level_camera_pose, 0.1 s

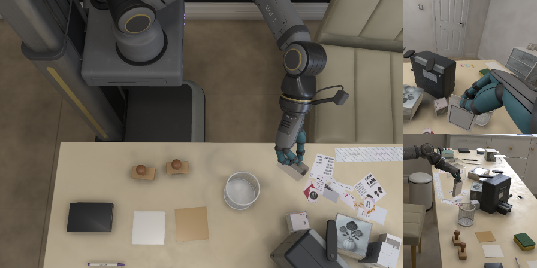R 201 755 196, 39 82 -42, -70 -4 -72, 0, tips 13 31 104, 18 41 105, 3 42 105. Camera 958, -1 95 32, 100 1 0
R550689299539582458430496428000t500500500i500500500m500500500

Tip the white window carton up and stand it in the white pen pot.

R535686294532582452423492436000t501507498i499495498m500499499
